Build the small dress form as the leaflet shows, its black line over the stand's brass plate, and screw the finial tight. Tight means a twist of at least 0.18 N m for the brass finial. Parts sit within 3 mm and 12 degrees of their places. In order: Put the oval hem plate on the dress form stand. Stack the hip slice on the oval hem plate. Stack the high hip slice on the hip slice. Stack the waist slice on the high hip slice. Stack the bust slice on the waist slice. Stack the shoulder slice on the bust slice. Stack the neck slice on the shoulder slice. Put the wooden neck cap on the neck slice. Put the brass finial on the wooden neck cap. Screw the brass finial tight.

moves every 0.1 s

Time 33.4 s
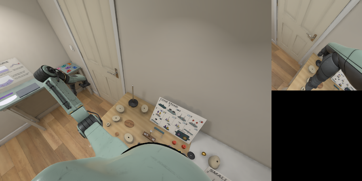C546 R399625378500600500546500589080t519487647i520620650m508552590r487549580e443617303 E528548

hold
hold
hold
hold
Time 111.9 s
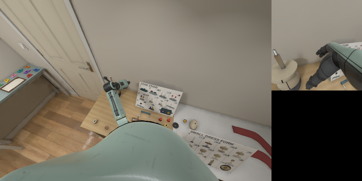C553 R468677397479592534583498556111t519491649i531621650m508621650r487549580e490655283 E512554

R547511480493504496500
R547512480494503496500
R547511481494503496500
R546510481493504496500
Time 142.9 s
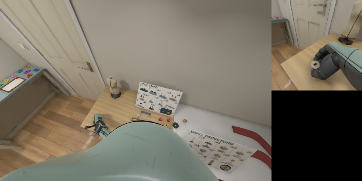C553 R398736331452587497494500600033t520529649i531581650m508582650r486548580e498662255 E512554

Rt501511497i499495498m500495498
R500499500i500495499r500500496
R500494500t500510498i500493499m500494499r500500497
R500487500r500500497
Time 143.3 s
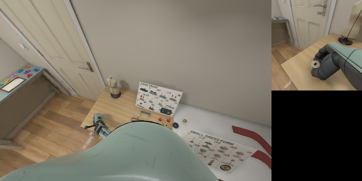C553 R398734331451587497494500600029t520531648i531580650m508580649r486549575e498662254 E512554

R500478500i499494499r500500497
R500473500t501510498r500501497
R500482500
R500494500r500501497
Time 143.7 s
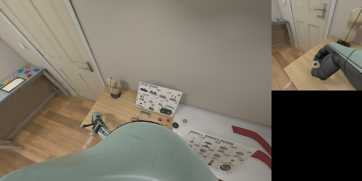C553 R398725331452587497494500600029t519531648i530579650m508579650r486549571e500662253 E512554

hold
R500500500500500501500r500501497
hold
R500499500
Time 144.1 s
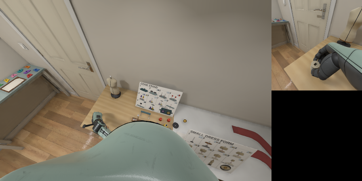C553 R398725331451587497494500600028t519531648i530579650m508579650r486550568e501662253 E512554

R500497501500501500500r500501499
R501484504500502500500
R504469509500504500500
R509464518500509500500
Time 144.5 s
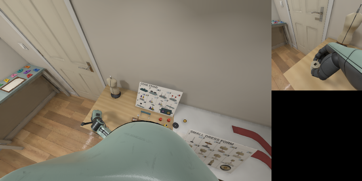C553 R400716334451587500499500600028t519531648i530579650m508579650r486551567e501662253 E512554

R513465527500513500500
R515470533500515499500
R517474536500517499500
R517476537500518499500
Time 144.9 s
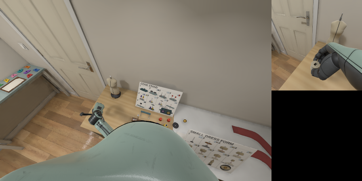C553 R407703349452587511523500597028t519531648i530579650m508579650r486551567e497661256 E512554

R517476538500518499500
R517475537501518499500
R517473538501518499500
R517471537500517499500
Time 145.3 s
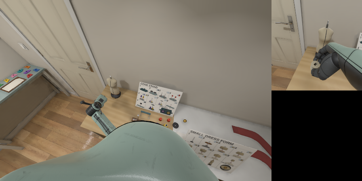C553 R414691366457587524548499588028t519531648i530579650m508579650r486551567e490660264 E512554

R517470537500517499500
R516470536500517499500
R516470535500517499500
R516469535500517499500
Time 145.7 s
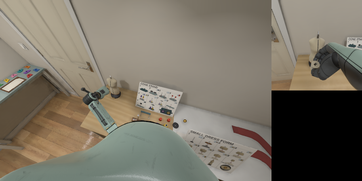C553 R422678382465587533569500573028t519531648i530579650m508579650r486551567e480656276 E512554

R516468535500517499500
R516468534500517499500
R517467534500517499500
R517466533500517499500
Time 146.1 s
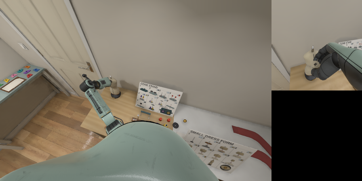C553 R430664398475588541585499553028t519531648i530579650m508579650r486551567e471648290 E512554

R517466533500516500500
R516468532500516500500
R516471531500515499500
R514481527500513499500
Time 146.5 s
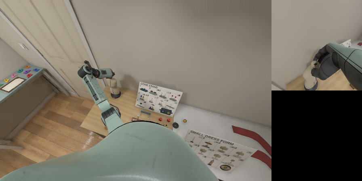C553 R437651412486588546595499531028t519531648i530579650m508579650r486551567e464635306 E512554

R512492521501511499500
R506498511501506500500
hold
hold
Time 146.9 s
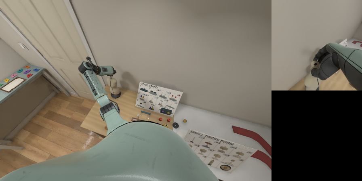C553 R439650416489588547597499524028t519531648i530579650m508579650r486551567e463630311 E512554

R500499499
R500500500
R500503500500500499500
R500506500
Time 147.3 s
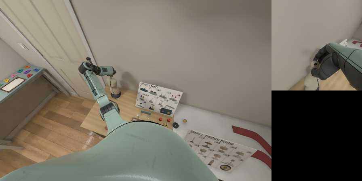C553 R439650416490588547597498524028t519531648i530579650m508579650r486551567e462630311 E512554

R499508500i500496499m499495498
R500510500
R500513499
R500514499
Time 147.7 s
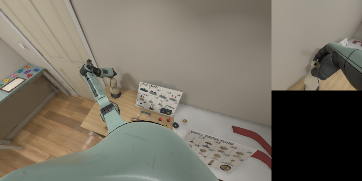C553 R439656416490588547597498524028t519531648i531579650m508579650r486551567e463631310 E512554

R500512500
R500509500
R501506500
hold
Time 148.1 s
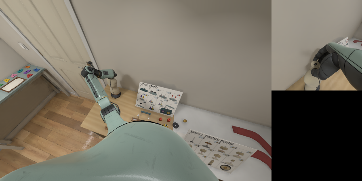C553 R439659416490588547597498524028t519531648i531579650m508579649r486551567e463632310 E512554

hold
hold
hold
hold
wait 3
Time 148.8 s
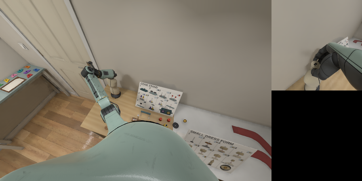C553 R439659416490588547597498524028t519531648i531579650m508579649r486551567e464632310 E512554

R500507500
R500513500501500500500
R501513500
R501509500t500507498i500497499m500497498
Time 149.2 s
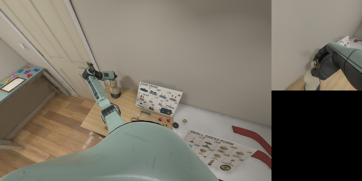C553 R439664416490587548597498524028t519531648i531579650m508579649r486551567e464633309 E512554

Rt500502500i500499500m500499500
R500501500t500499500i500501500m500501500
hold
Ri500501500m500501500
Rt500500499i500501500m500501500
Rt500498500i500503500m500503500
